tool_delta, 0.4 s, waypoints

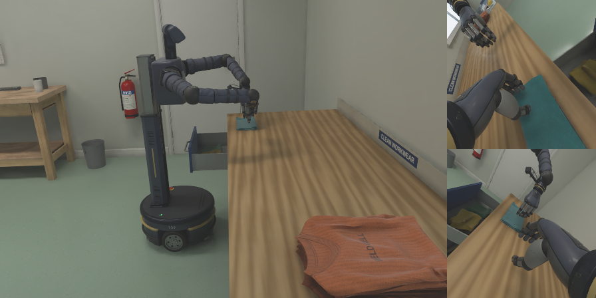R 120 555 2030, 0 96 27, 1 -27 96, 46, tips 15 16 124, 21 77 125, 4 77 125, -13 78 121, -28 80 109. L 111 608 2298, 4 100 4, 1 -4 100, 38, tips 15 -20 124, 21 -73 125, 4 -73 125, -12 -74 122, -28 -75 109. Base. Camera 1490, -2 34 94, 100 4 0

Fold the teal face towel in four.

R500500500500500500499t500500500i500500500m500500500r500500500l500500500 L496446530492504501501t500500500i500500500m500500500r500500500l500500500 B500500500
